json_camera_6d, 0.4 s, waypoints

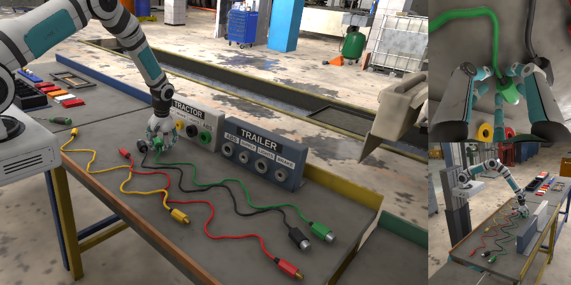R -217 11 1301, -11 81 58, -46 -56 69, 58, tips 0 -31 147, 30 -10 147, 27 33 147, -23 29 148, -30 -10 147. Base. Camera 1493, 7 -89 -46
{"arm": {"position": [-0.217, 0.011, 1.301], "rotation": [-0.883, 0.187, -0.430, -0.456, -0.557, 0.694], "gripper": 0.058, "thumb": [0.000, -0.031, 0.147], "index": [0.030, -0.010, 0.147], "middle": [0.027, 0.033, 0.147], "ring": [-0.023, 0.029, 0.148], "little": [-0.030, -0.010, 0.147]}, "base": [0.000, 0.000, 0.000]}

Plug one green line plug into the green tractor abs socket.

{"arm": {"position": [-0.217, 0.012, 1.300], "rotation": [-0.883, 0.186, -0.431, -0.456, -0.556, 0.695], "gripper": 0.034, "thumb": [0.000, -0.018, 0.146], "index": [0.026, -0.008, 0.146], "middle": [0.026, 0.036, 0.147], "ring": [-0.013, 0.017, 0.146], "little": [-0.018, -0.005, 0.146]}, "base": [0.000, 0.000, 0.000]}
